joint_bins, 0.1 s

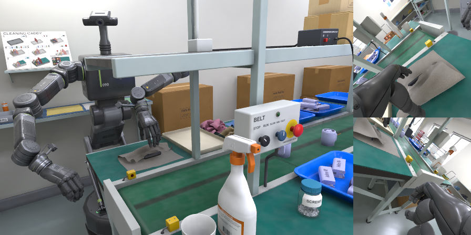R joints 66 42 -78 41 135 -47 -80, 626 -341 -27, 14 16 -98, 65 73 21, 26, tips 15 26 125, 21 67 125, 4 67 125, -13 68 121, -28 69 109. L joints 95 17 -112 101 45 -70 98, 507 5 63, 2 0 -100, -100 2 -2, 96, tips 15 11 123, 21 -105 124, 4 -106 125, -13 -104 122, -28 -104 102. Torso joints 246. Base. Camera 1483 -398 461, -83 48 -27, 51 86 -5

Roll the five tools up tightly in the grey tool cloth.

128 128 128 128 128 128 128 68 128 128 128 128 128 128 128 128 128 128 128 128 128 128 128 128 128 128 127 128 128 128 255 128 128 128 128 128 128 128 128 128 128 128 128 128 128 128 128 128 128 128
